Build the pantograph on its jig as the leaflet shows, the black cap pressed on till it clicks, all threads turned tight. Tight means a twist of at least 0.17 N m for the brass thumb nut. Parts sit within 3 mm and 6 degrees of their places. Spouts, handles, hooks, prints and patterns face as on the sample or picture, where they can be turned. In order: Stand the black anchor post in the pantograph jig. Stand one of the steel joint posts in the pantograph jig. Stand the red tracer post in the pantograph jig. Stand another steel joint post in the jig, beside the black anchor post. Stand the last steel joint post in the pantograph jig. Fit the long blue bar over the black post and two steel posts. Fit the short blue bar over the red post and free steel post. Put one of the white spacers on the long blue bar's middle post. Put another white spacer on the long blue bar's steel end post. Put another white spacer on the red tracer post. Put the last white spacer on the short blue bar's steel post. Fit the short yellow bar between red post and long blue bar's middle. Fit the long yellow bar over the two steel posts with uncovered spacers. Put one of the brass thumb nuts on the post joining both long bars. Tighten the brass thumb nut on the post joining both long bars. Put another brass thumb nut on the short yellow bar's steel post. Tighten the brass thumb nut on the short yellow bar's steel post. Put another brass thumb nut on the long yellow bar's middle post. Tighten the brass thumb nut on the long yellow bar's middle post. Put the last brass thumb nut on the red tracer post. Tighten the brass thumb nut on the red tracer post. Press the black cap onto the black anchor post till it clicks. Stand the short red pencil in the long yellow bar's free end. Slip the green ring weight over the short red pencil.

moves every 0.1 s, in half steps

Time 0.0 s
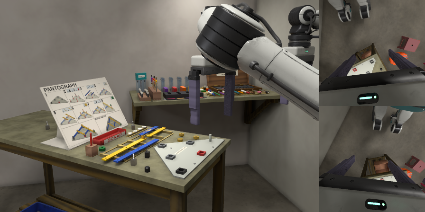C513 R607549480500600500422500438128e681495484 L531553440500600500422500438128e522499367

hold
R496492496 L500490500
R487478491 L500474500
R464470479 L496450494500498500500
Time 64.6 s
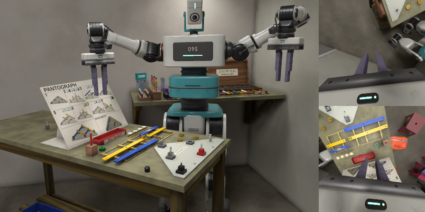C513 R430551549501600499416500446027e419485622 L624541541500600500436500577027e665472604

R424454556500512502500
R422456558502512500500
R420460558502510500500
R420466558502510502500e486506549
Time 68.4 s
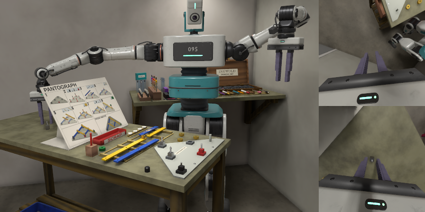C513 R344603614500600500401500483034e408514648 L624541541500600500436500577027e665472604

R500530500
R500516498
hold
hold
R500500500500500500466
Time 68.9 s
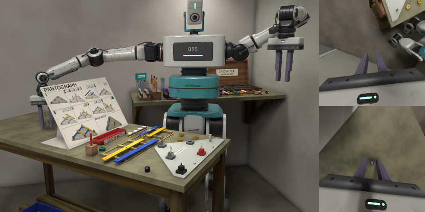C513 R344607614500600500401500483034e408516646 L624541541500600500436500577027e665472604

hold
hold
hold
hold
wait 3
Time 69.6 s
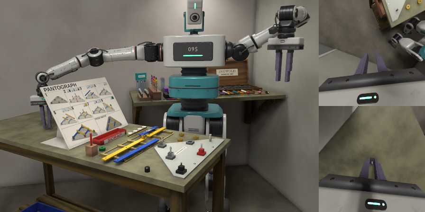C513 R344607614500600500401500483016e408516646 L624541541500600500436500577027e665472604

R500482500
R502460500
R506432500500502498500
R512412495500504498500
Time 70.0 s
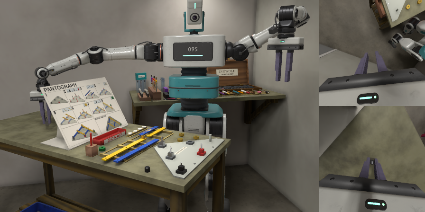C513 R344599614500600500401500484016e407513650 L624541541500600500436500577027e665471604

R519400493500506500500
R525396490502506500500
R531396490502508500500
R535398487502508498500
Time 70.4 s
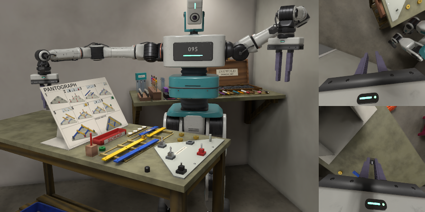C513 R349576612500600500401500489016e408510659 L624541541500600500436500577027e665471604

R537400485500508498500
R539400483500510498500
R543402483502510500500
R545408483502510500500
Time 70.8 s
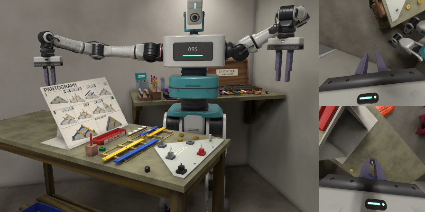C513 R356557609500600500400500495016e408508660 L624541541500600500436500577027e665471604

R537436485
R529464490500504498500
R523476490
R521476490500502500500
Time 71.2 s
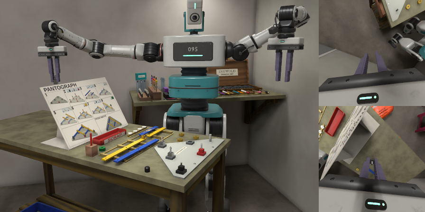C513 R364544606500600500400500500016e408506659 L624541541500600500436500577027e665471604

R523476488500504500500e502486500 Le500500500
R523478490e502476500
R533474487500504498500e505476508
R551472482500506498500e505476510
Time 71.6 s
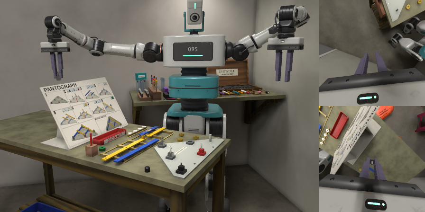C513 R370539603500600500400500502016e408502660 L624541541500600500436500577027e665471604

R562470477500506500500e505474510
R574474472500506500500e505478508
R590484465500506498500e502488500
R599494462500506498500e499496492
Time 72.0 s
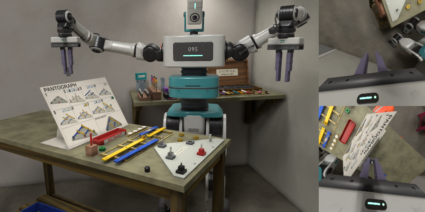C513 R386534597499600500400499507016e409498661 L624541541500600500436500577027e665471604

R601500460500508498500e499498486
R601504460500508498500e498498480
R603510460500508498500e500492478
R601516460498508498500e502486476
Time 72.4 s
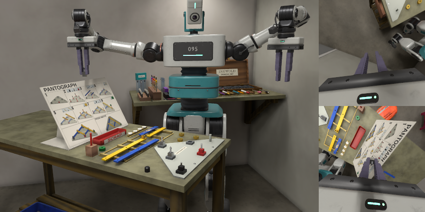C513 R408535589499600501401499513016e409497657 L624541541500600500436500577027e665471604

R601520460498508498500
R599526460498508498500
R599532460500508498500
R597536461500508496500
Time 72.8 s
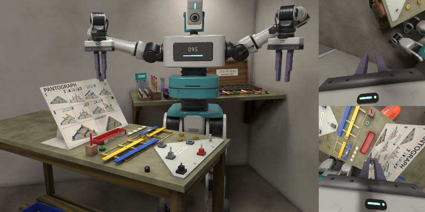C513 R430540580499600501402499519016e410491650 L624541541500600500436500577027e665472604

R597540461498510498500
R595544463498510498500e518464446
R595544463498510498500e519472438
R595544461498510498500e523484428
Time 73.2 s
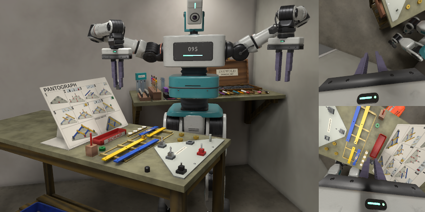C513 R450549573499600501404499526016e414484637 L624541541500600500436500577027e665471604

R595544461498508498500
R597544461498508496500
R597544461498510496500
R597544461498510498500
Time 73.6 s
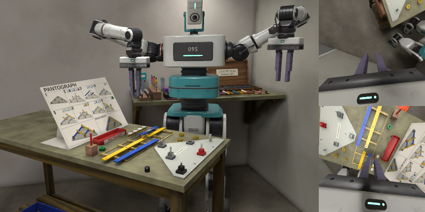C513 R468558566499600501405499532016e422480620 L624541541500600500436500577027e665471604

R597544461500508498500e560490415
R597544461500508498500e566494419
R597544461498510498500
R597544461498510498500
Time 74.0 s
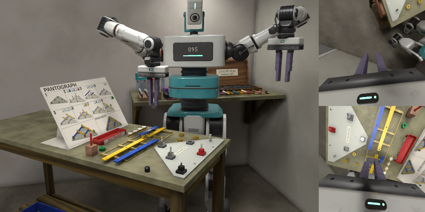C513 R491569557499600501408499540016e436479602 L624541541500600500436500577027e665472604

R597544461498510496500
R597544463498510496500
R595546463498508498500
R593552463498508498500
